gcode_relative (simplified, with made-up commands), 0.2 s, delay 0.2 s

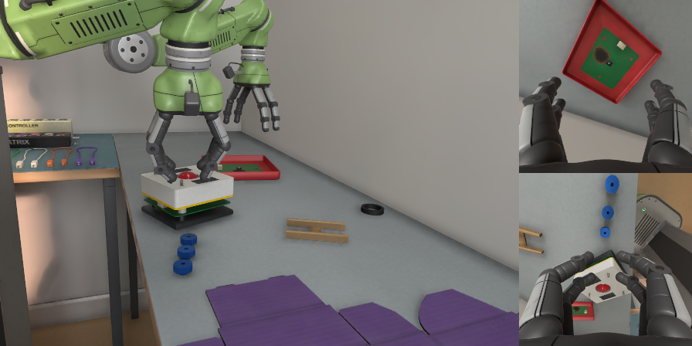R 393 -1 117, -9 18 -98, -88 -47 0, 32, tips 19 -24 147, 18 24 146, -18 23 146, -18 -23 146. L 366 453 127, 0 0 -100, -85 53 0, 126, tips 18 73 147, 18 -73 147, -18 -73 147, -18 73 147. Base. Camera 632 -545 270, -22 94 -26, 97 24 4

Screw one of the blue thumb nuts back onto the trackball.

T1 G91 G1 X-0.6 Y-1.0 Z-31.1 A0.3 B0.2 C3.3 S31.9
